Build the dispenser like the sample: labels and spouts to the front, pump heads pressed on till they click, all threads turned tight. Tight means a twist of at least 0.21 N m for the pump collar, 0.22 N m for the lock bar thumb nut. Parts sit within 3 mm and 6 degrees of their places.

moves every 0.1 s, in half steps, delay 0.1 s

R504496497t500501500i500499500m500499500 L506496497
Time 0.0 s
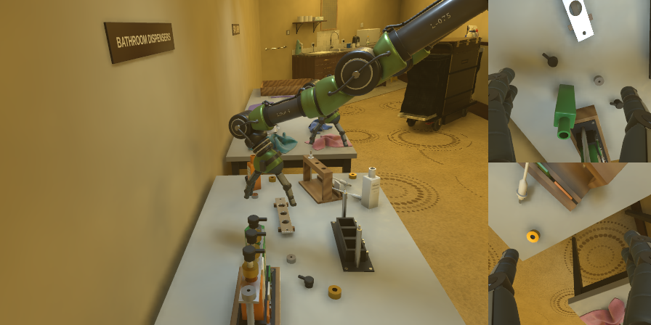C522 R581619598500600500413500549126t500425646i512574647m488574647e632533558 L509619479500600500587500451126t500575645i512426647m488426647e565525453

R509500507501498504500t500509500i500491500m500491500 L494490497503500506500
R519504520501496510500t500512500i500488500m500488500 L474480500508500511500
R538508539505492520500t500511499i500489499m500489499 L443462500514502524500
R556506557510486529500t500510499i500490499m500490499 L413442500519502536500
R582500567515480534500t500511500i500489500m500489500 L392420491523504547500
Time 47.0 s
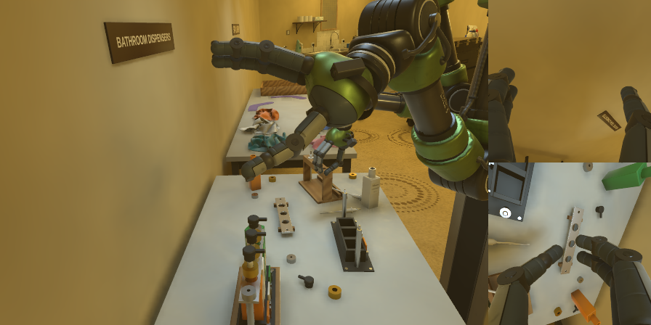C522 R555609509453586480420449467016t500483646i512516646m488516647e653558508 L495518342402508481519573434126t500575645i512426647m488426647e597564394

R497472662523476489500
R512476660520484485500
R528480658516494484500
R550488653512510484500
R569494646506528487500
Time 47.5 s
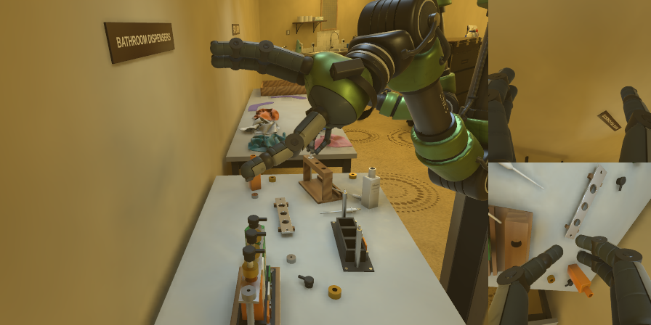C522 R555603541462591485424460448016t500483646i512516646m488516647e638562500 L495518342402508481519573434126t500575645i512426647m488426647e597564394

R587506627503542490500
R595520604499548490500
R589536572495544491500
R569552545490532489500
R544574524491520491500
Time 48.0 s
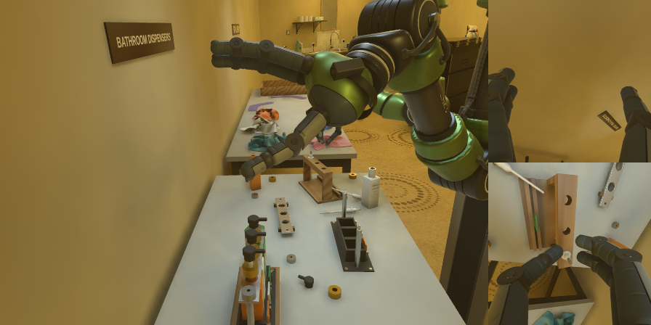C522 R572605565467594494411467468016t500483646i512516646m488516647e629563498 L495518342402508481519573434126t500575645i512426647m488426647e597564394

R522598511493510493500
R511616505
R506622501
R504612499
R504592499
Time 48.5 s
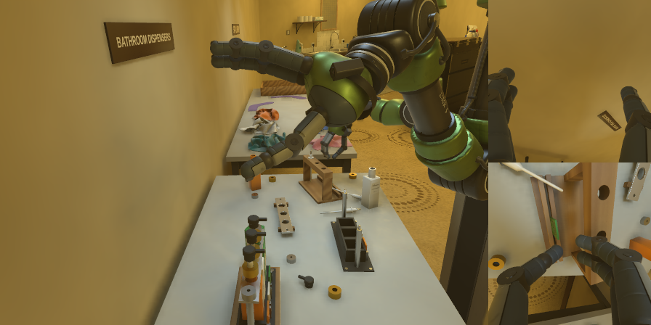C522 R577625568470595492408469478016t500483646i512516646m488516647e627563498 L495518342402508481519573434126t500575645i512426647m488426647e597564394

R502564498
R502536500
R502514500
hold
hold
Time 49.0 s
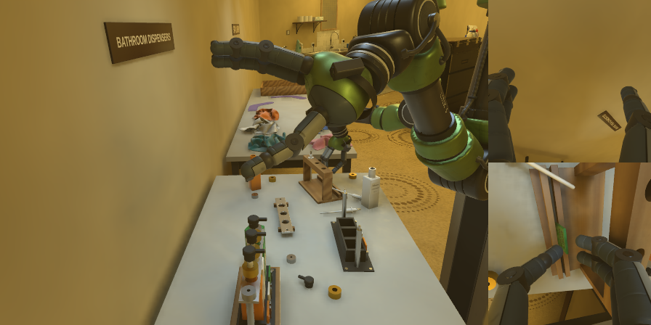C522 R577638568470595492407469478016t500483646i512516646m488516647e627564499 L495518342402508481519573434126t500575645i512426647m488426647e597564394

R504514499
R504530499502500500500
R502540500
R502540500
hold
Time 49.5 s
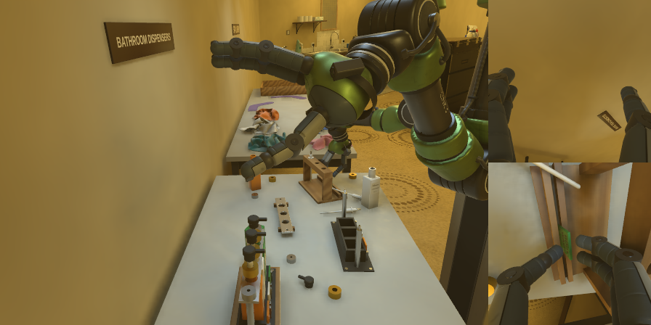C522 R577642568470595493407470478016t500483646i512516646m488516647e627564500 L495518342402508481519573434126t500575645i512426647m488426647e597564394

R502514500
R502504502500500500500
Rt500504500i500496500m500495500
Rt500505500i500495500
Rt500505500m500495500
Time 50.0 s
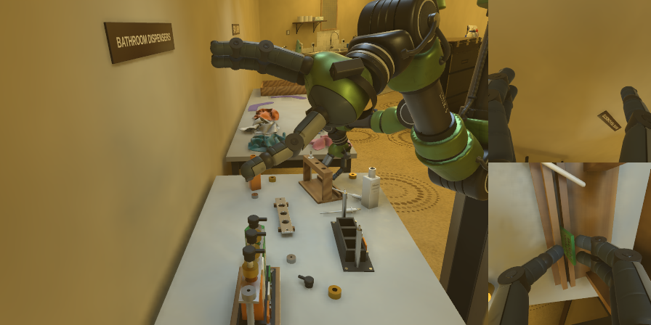C522 R577645568470595493407470478012t500485646i512514647m488514647e626564500 L495518342402508481519573434126t500575645i512426647m488426647e597564394

Rt500505500i500495500m500494500
Rt500505500i500495500m500495500
Rt500505500i500495500m500494500
Rt500502499i500499499m500498499
Rt500507496i500495497m500494497
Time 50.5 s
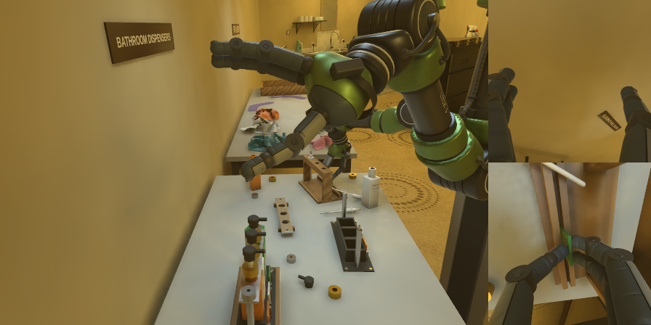C522 R577645568471595493407470478001t500490646i512509647m488508648e626564500 L495518342402508481519573434126t500575645i512426647m488426647e597564394

Rt500512494i500491496m500490495
Rt500515492i500489495m500488494
Rt500514493
hold
hold
R502482500
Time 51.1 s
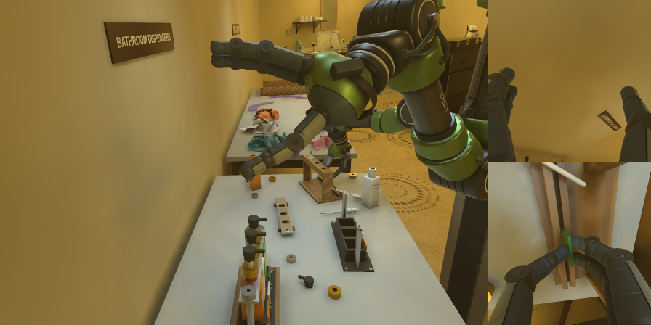C522 R578645568471595493407470478000t500492645i512508646m488507646e626564500 L495518342402508481519573434126t500575645i512426647m488426647e597564394

R502464500
R502440500
R500420500
R500400500502500502500
R496388499505502505500
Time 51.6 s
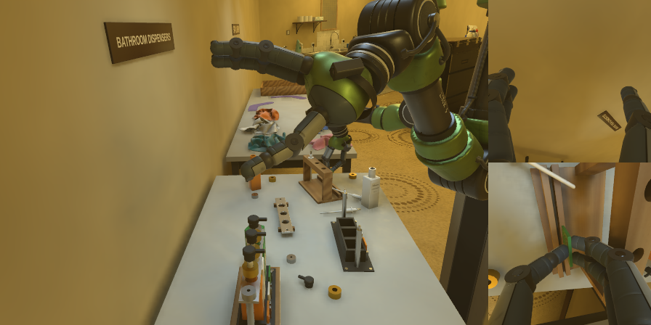C522 R577635568470595493407470478000t500492645i512508646m488507646e627563499 L495518342402508481519573434126t500575645i512426647m488426647e597564394

R486384500511502509500
R470388502516504514500
R454400504521504519500
R438410503521506523500
R419420499522506527500
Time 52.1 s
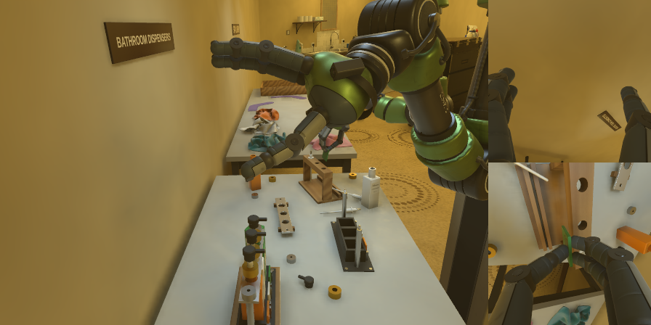C522 R572613568463593504409465476000t500492645i512508646m488507646e630563496 L495518342402508481519573434126t500575645i512426647m488426647e597564394

R404424495520508529500
R389432483517508534500
R378436469511510535500
R379448446503508534500
R389456427496508531500
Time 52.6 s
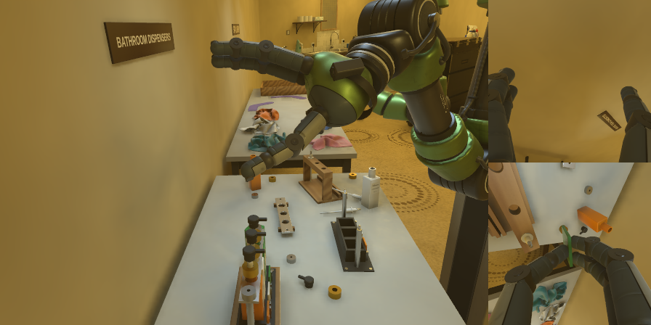C522 R550598566445582518417450476000t500492645i512508646m488507646e632563500 L495518342402508481519573434126t500575645i512426647m488426647e597564394

R412468403487508524500
R439478385482508519500
R475490368478506513500
R506500358475506510500
R536508354473506506500
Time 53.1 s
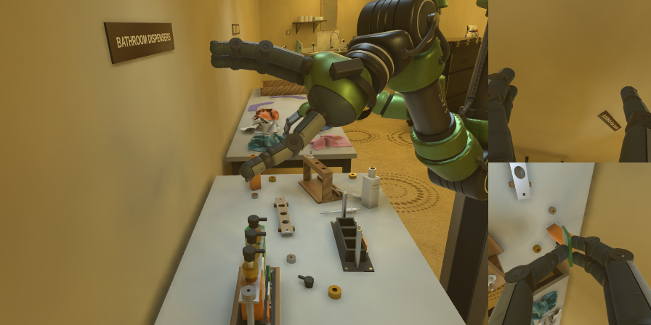C522 R534593545435574515424436486000t500492645i512508646m488507646e633563504 L495518342402508481519573434126t500575645i512426647m488426647e597564394

R559516356472506502500
R576522366473506496500
R587528375472504490500
R596534381474504486500
R603540389473504482500
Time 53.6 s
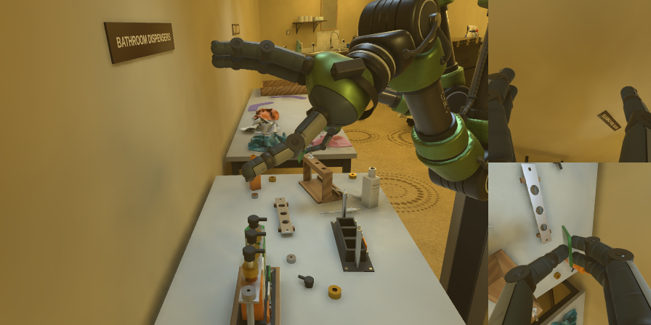C522 R545596516436577505423436502000t500492645i512508646m488507646e650559507 L495518342402508481519573434126t500575645i512426647m488426647e597564394

R609548396476504475500
R612556404480502471500
R609566412485500466500
R604576423491498463500
R590582437497498462500
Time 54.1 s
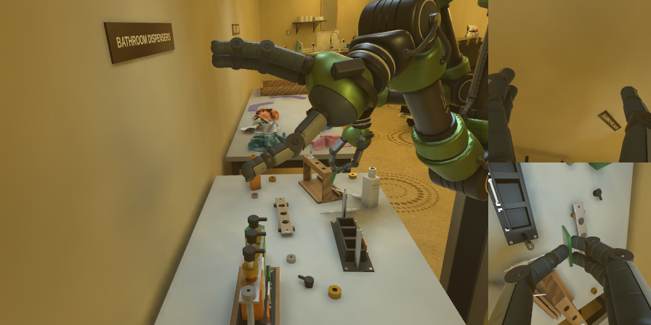C522 R566607495450587495414451512000t500492645i512508646m488507646e662553520 L495518342402508481519573434126t500575645i512426647m488426647e597564394

R578588451503498463500
R561598461509500466500
R546606471514500468500
R530598482513500474500
R517578490509500481500
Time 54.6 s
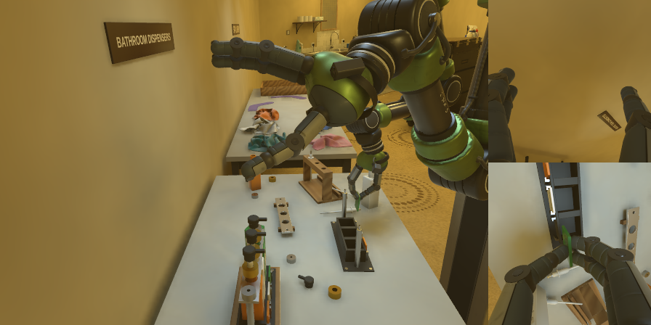C522 R580627485473596499404473510000t500492645i512508646m488507646e655555529 L495518342402508481519573434126t500575645i512426647m488426647e597564394

R508548497
R506524499503500494500
hold
hold
hold
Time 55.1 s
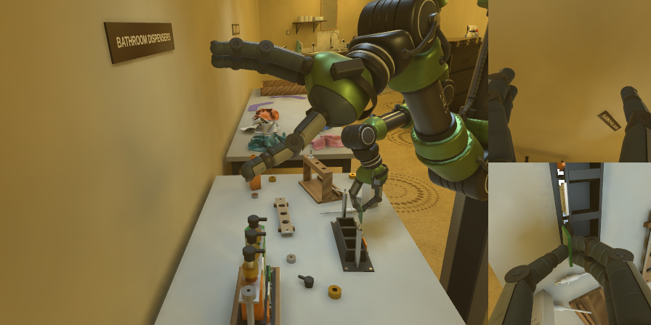C522 R582635485480598502403479509000t500492645i512508646m488507646e649558528 L495518342402508481519573434126t500575645i512426647m488426647e597564394

hold
R500500502
R496502503498498500500
R492504503498496500500
R490506503
R490506503500496500500
R492508503
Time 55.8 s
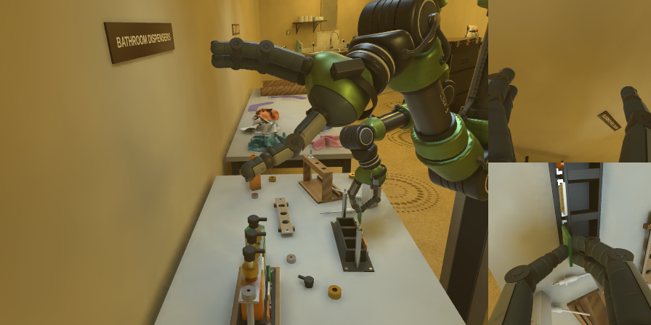C522 R581636485480598501402480508000t500492645i512508646m488507646e648558527 L495518342402508481519573434126t500575645i512426647m488426647e597564394

R494510501
R496512501
R498510500
R500510502
R500512502
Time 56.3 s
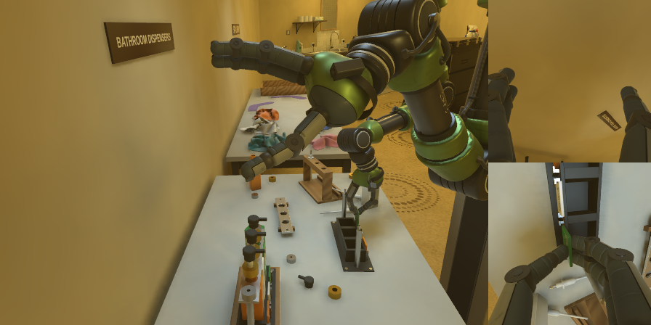C522 R579638485480598501402480507000t500492645i512508646m488507646e647559525 L495518342402508481519573434126t500575645i512426647m488426647e597564394

R500514502
R502512500
R502510500
R502508500
R502510500
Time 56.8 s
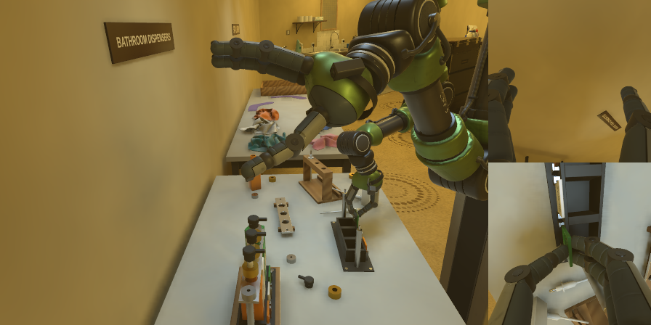C522 R579640485480598501402480507000t500492645i512508646m488507646e646559525 L495518342402508481519573434126t500575645i512426647m488426647e597564394

R502512502
R502514502
R502514502
R502514500
R502514500
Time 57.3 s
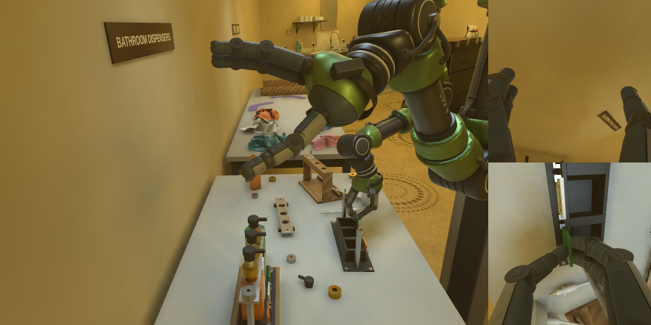C522 R579643485480598501402480507000t500492645i512508646m488507646e646559525 L495518342402508481519573434126t500575645i512426647m488426647e597564394

R502514500
R502514500
R502512500
hold
hold
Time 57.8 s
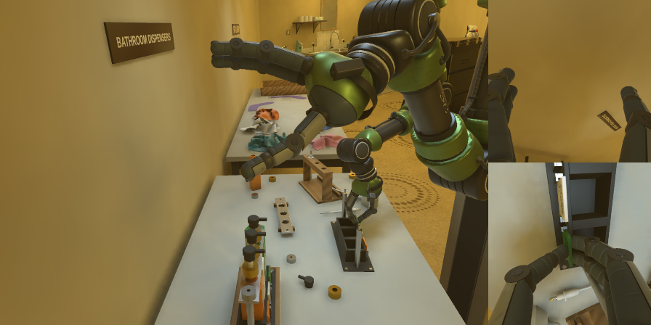C522 R579646485480598501402480507000t500492645i512508646m488507646e645560524 L495518342402508481519573434126t500575645i512426647m488426647e597564394

hold
R502500502
hold
Rt500510496i500491496m500490496
Rt500504499i500497499m500496499
Rt500499500i500501500m500501500
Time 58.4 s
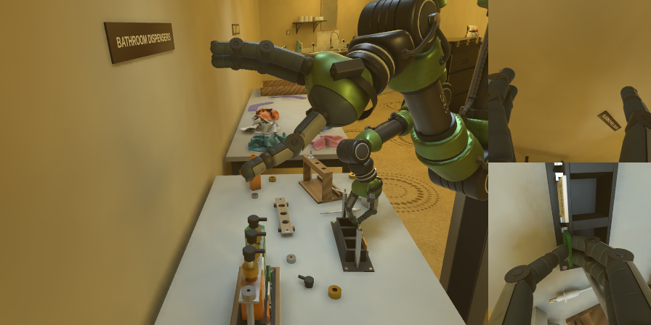C522 R579646485480598501402480507000t500491645i512508646m488507646e645560524 L495518342402508481519573434126t500575645i512426647m488426647e597564394

Rt500498500i500502500m500502500
Rt500497499i500503500m500503500
Rt500497500i500504500m500504500
Rt500498500i500503500m500504500
Rt500498500
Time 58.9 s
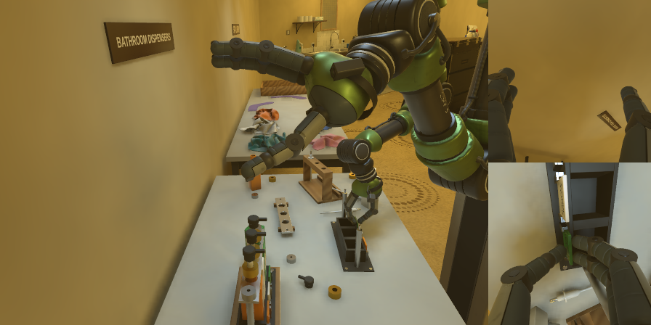C522 R579646485480598501402480507007t500487645i512512646m488511647e645560524 L495518342402508481519573434126t500575645i512426647m488426647e597564394

R502498500t500496500i500503500m500504500
R502482500t500488500i500511500m500511500
R500460500498498500500t500485500i500514500m500514500
R498430502495490509500
R493406505493480519500t500494500
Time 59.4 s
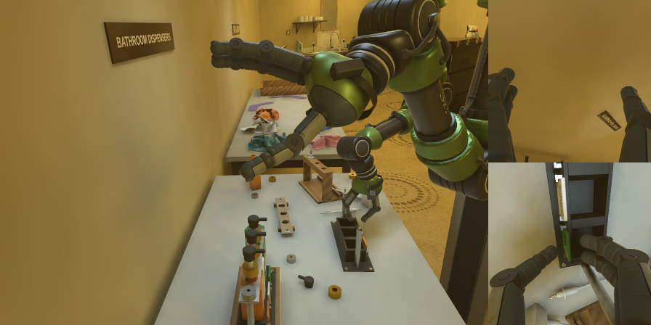C522 R579643485480598501402480506032t500474645i512523646m488524647e646560525 L495518342402508481519573434126t500575645i512426647m488426647e597564394

R484388516493464533500i500503500m500503500
R471380526496452543500
R466386545506444544500
R470398561520440540500
R485416579534438529500
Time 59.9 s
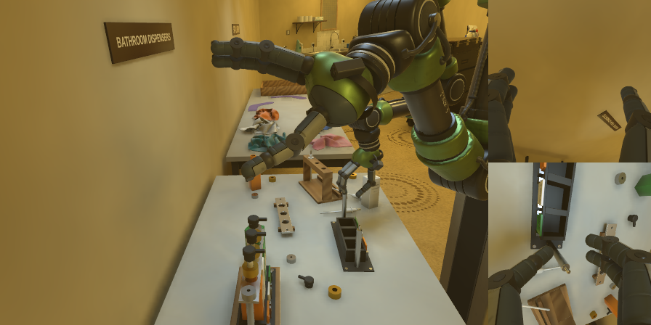C522 R574620490458590490412457480040t500471645i512528646m488528647e657554529 L495518342402508481519573434126t500575645i512426647m488426647e597564394

R505432590545438518500
R526446595553438505500
R544458597556438494500
R562468594556436484500
R573476591553436476500
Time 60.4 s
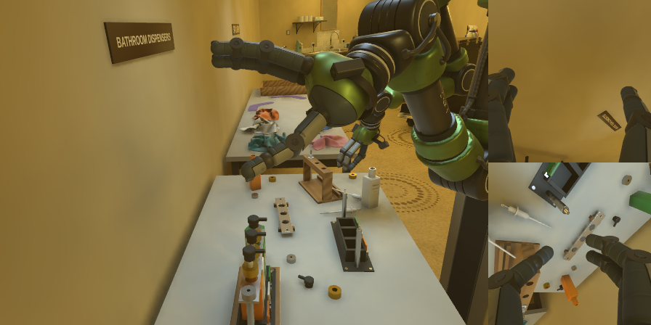C522 R577607508455589498435466432040t500471645i512528646m488528647e668548533 L495518342402508481519573434126t500575645i512426647m488426647e597564394

R578484582543440464500
R577492574532444453500
R580504566519450447500
R585514559509452448500
R581526547500458458500
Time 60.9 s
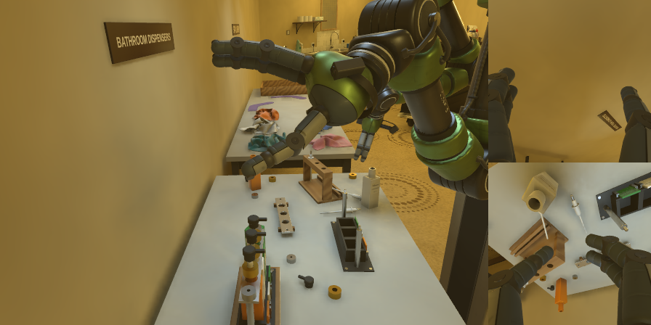C522 R593605524481598506466499406040t500471645i512528646m488528647e678541531 L495518342402508481519572434126t500575645i512426647m488426647e597564394

R568536537494466469500
R548544524493478479500
R528548514494486489500
R513536506497492494500
R505522503
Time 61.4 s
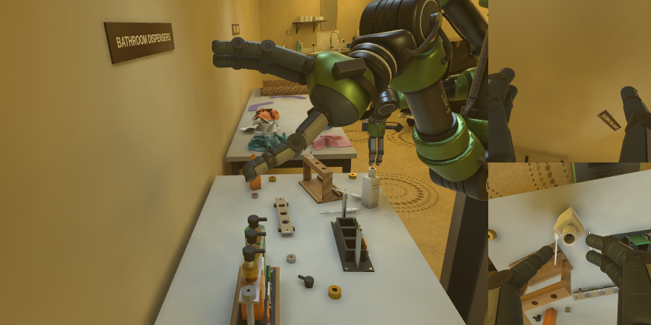C522 R605613529499600500485500401040t500471645i512528646m488528647e686537505 L495518342402508481519573434126t500575645i512426647m488426647e597564394

hold
hold
hold
hold
R500512500t500503500i500497500m500497500
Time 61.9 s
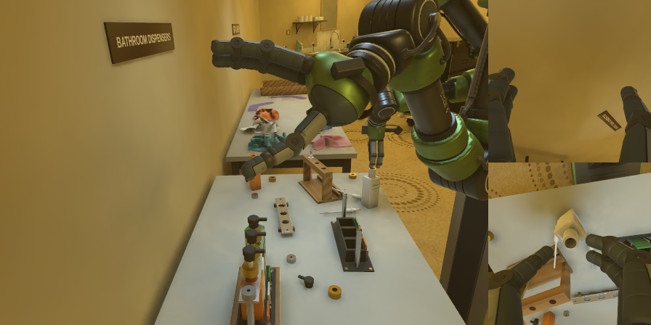C522 R605615530500600500486500401040t500471645i512528646m488528647e685537503 L495518342402508481519573434126t500575645i512426647m488426647e597564394

R498526500i500498500
R498540500t500511497i500492498m500491498
R500546502t500502500i500498500m500498500
R500542502t500511497i500491498m500491498
R500534502t500497502i500501501m500502501
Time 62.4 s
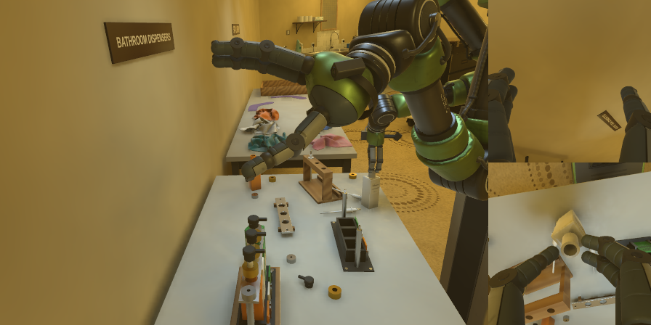C522 R605621529500600500486500401027t500478644i512523646m488522646e684538503 L495518342402508481519573434126t500575645i512426647m488426647e597564394

R500522500m500502501
Rt500494502
R502504500500498500500
Rt500504500i500497500m500496500
Rt500505500i500496500m500495500
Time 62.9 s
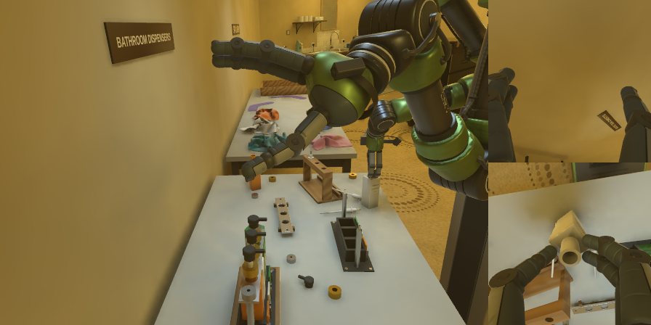C522 R605625529500600500486500401030t500475646i512523646m488523647e683539503 L495518342402508481519573434126t500575645i512426647m488426647e597564394

Rt500505500i500496500m500495500
Rt500505500i500496500m500495500
Rt500505500i500496500m500495500
Rt500500499i500496500m500495500
Rt500499500i500496501m500499500
Rt500511496i500494498m500493497
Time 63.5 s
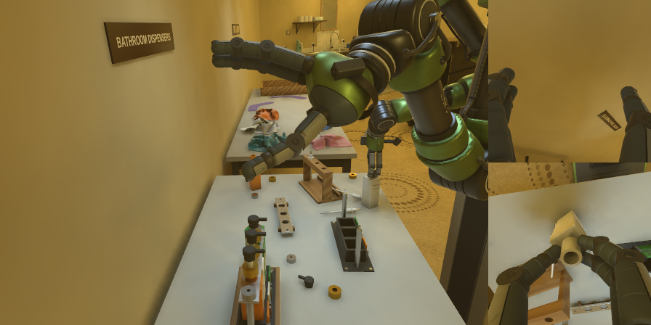C522 R605625529500600500487500401018t500482646i512517646m488516647e683539503 L495518342402508481519573434126t500575645i512426647m488426647e597564394

Rt500522491i500489495m500487494
Rt500528486i500483492m500481491
Rt500525487i500482491m500481491
Rt500523488i500480491m500480491
hold
